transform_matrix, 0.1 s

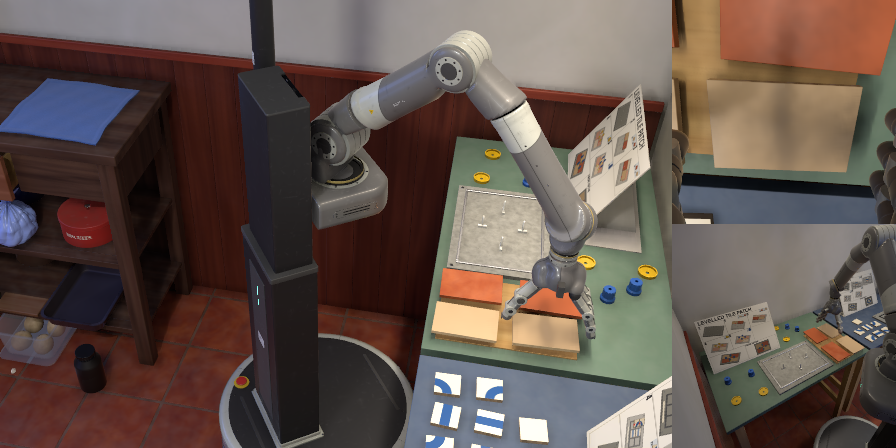R 373 -476 74, 1 0 -100, 84 -54 1, 152, tips 0 -93 175, 30 91 178, 0 91 178, -30 91 178. Base. Camera -595 -1475 1390, 31 71 -63, 92 -40 1
matrix: 0.544 0.839 0.008 0.373 0.839 -0.544 -0.003 -0.476 0.002 0.008 -1.000 0.074; gripper: 0.152; thumb: 0.000 -0.093 0.175; index: 0.030 0.091 0.178; middle: 0.000 0.091 0.178; ring: -0.030 0.091 0.178
base: 0.000 0.000 0.000

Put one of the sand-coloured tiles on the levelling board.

matrix: 0.543 0.840 0.008 0.373 0.840 -0.543 -0.004 -0.476 0.001 0.009 -1.000 0.069
